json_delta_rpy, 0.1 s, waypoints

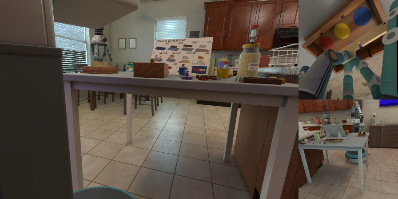R 288 550 932, 3 6 -100, -58 82 3, 2, tips 0 -7 146, 100 -32 140, 7 8 147, -6 8 147, -90 -30 145. Base. Camera -91 -486 888, 60 77 -21, 79 -61 3

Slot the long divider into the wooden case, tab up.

{"arm": {"position": {"x": -1.2, "y": -1.6, "z": -2.0}, "grip": 0.00, "thumb": {"thumb_x": 1.0, "thumb_y": 10.8, "thumb_z": -6.4}, "index": {"index_x": 1.7, "index_y": -0.6, "index_z": -0.9}, "middle": {"middle_x": -6.2, "middle_y": -6.8, "middle_z": -5.0}, "ring": {"ring_x": 7.8, "ring_y": -9.6, "ring_z": -7.2}, "little": {"little_x": -0.5, "little_y": -0.2, "little_z": -0.3}}, "base": {"forward": -0.4, "left": 0.9, "turn_left": 0.0}}
